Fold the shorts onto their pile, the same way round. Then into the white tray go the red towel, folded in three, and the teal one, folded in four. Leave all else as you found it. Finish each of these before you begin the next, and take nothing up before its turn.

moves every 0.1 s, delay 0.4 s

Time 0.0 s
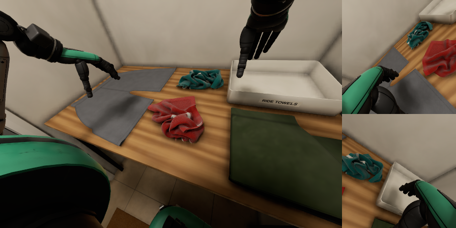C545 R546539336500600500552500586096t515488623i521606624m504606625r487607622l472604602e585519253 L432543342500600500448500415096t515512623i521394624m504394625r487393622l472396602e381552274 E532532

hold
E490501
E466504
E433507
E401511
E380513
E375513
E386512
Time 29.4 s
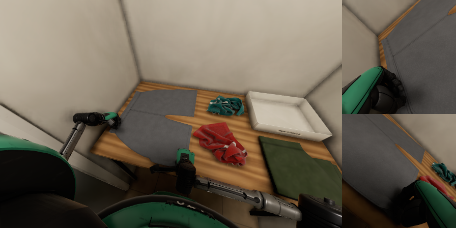C549 R507641297500600499515501599000t516544621i521558624m504561624r488558622l472560609e584589242 L414640352499600499480499402009t516464623i521440625m504440625r488441622l472440609e404593241 E514546

Rt505527484i499481492m501493498l500498500 Lm501506498r500502500
R499500499500500500500i498480492r500498500 L499500499500500500500t500511507i500500502m500500503r500505500l500505500
Rm500493497 Lt499510506i500501501r500505500l500505500
Rt506527484m500492497r500499500l500499500 Lt499506505i500503501m500502502r500505500l500506500
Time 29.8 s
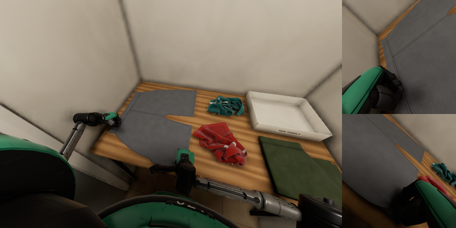C549 R507641297500600499515501599000t516547620i521559624m504558623r488557622l472559609e584589242 L414640352500600499480499402000t515449618i521443624m504446622r488444622l472442609e404593241 E514546

Ri503478491r500499500 Lt500500501i500505500m500504500r500505500l501505500
Lt500497500i500505500m500505500
Rt507528483r500499500l500499500 L500502497t500496500i500507499m500505500
Rm501491496 L500498497501500500500i500507499
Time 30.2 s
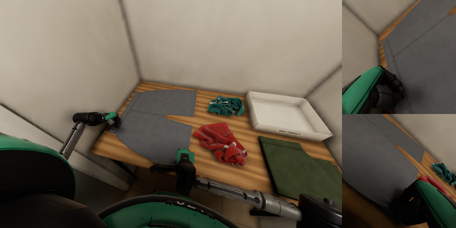C549 R507640297500600499515501599000t513548620i516559624m504557623r488555622l472557609e584589241 L414639352499600499480499402000t515456624i521443625m504447625r488449622l472447609e404593241 E514546

L500495496501500499500t501491496i499507497m500504498
L500494496502500499500t503472488i497517493m501509495
L501495497502500499500t504467485i497518492m501510495
L501498497502500499500t503478491i497509496m500504497r500497500l499497500
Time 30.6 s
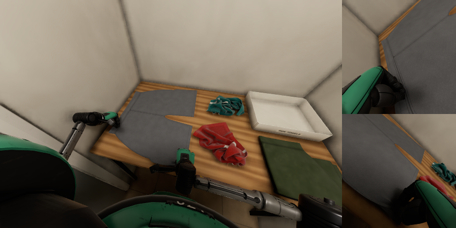C549 R507640297500600498515502599000t514548621i518559625m504557624r488554622l472556609e584589242 L414639352499600499480499402000t515457626i522447626m504450626r488453622l473451609e404593241 E514546

R500502499 L500500497t501493497i496504498m499502498
L500501496502500500500t501509500i499494501m500494499r500492500l499490501
L500500495t502504500i499500500m500499499r500498500l500498500
L501501495502500499500t502508501i499493501m500495500r500494500l500495500
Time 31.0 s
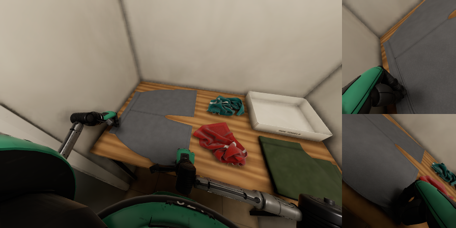C549 R507640297500600498515502599000t514548621i518559625m504557624r488554622l472556609e584589242 L415636352500600502480502402000t514453624i524452625m505451626r488453622l473451609e403593240 E514546

L501501495t501511500i499492499m500491500r500492500l499491500
Lt501515500i500486499m500487499r500490500l500489500
Lt500517500i500483500m500484500r500488500l501486500
Lt500517500i500482500m500483500r500486500l501483500
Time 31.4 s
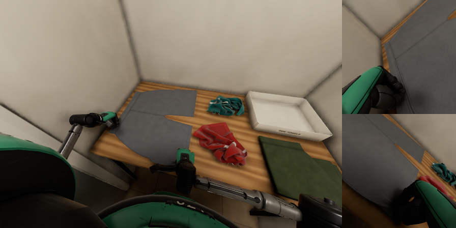C549 R507640297500600498515502599000t514548621i518559625m504557624r488554622l472556609e584589242 L415636351500600504480504402000t514458624i522447626m504447625r488447622l472445610e404593237 E514546

Lt500512500l500488500
Lr500490500l500493499
hold
hold
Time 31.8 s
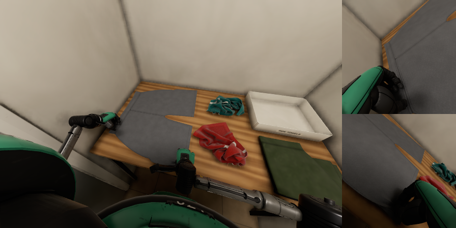C549 R507640297500600499515502599000t514548621i518559625m504557624r488554622l472556609e584589242 L415636350501600505480505402030t515475624i521430626m504431625r488434622l472430610e404593236 E514546

hold
hold
hold
hold
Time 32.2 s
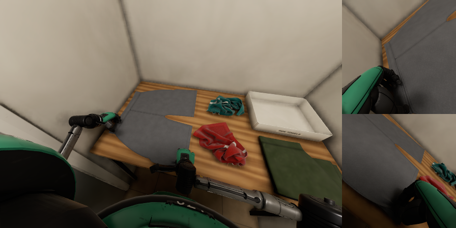C549 R507640297500600499515502599000t514548621i518559625m504557624r488554622l472556609e584589242 L415636350501600505480505402048t515485624i521422625m504422625r488422622l472420609e404593236 E514546

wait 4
L500503498
L500505499
L500506499
L500505499501500500500
L500504498
hold
hold
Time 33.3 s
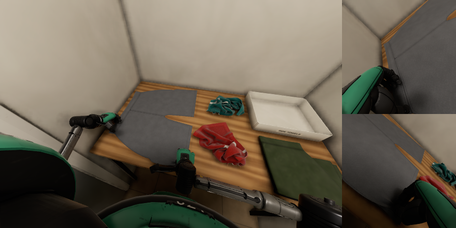C549 R507640297500600499515502599000t514548621i518559625m504557624r488554622l472556609e584589242 L415637350501600505480505402048t515485624i521422625m504422625r488422622l472420609e404593236 E514546

hold
L499502498
L499503498
L500504498
L501505499
L500505499
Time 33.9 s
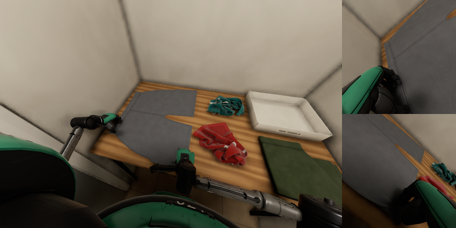C549 R507640297500600499515502599000t514548621i518559625m504557624r488554622l472556609e584589242 L415638350501600506480506402048t515485624i521422625m504422625r488422622l472420609e404593236 E514546

L500506498
hold
L499505498t501499500
L499505498
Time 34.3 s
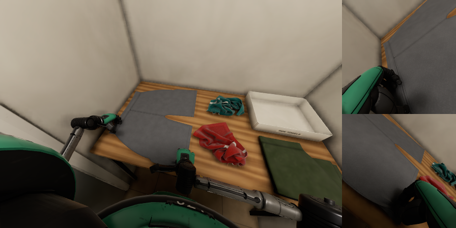C549 R507640297500600499515501599000t514548621i518559625m504557624r488554622l472556609e584589242 L415639351501600506480506402048t514485624i521422625m504422625r488422622l472420609e405593236 E514546

hold
hold
Lt501498500
hold
Lt502498501
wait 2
Lt501496500i500502500r500504500l501504500
Lt501487498i500507499m500503500r500506500l501506500
L500505498t502479496i500511499m500505499
L500504498t502479496i500510499m500506499r500504500l500503500
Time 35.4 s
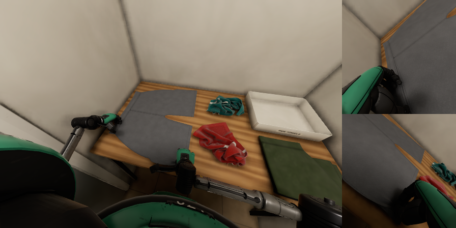C549 R507640297500600499515501599000t514548621i518559625m504557624r488554622l472556609e584589242 L415639351501600505480505402048t515485625i521422625m504422625r488422622l472420609e404593237 E514546

Lt501486497i500508499m500507499r500504500l500504500
L499503498t500496500i500504500r500505500l500506500
L499504498t499503501m500504500r500505500l500506500
Lt499505502i500501500m500502501r500505500l500505500
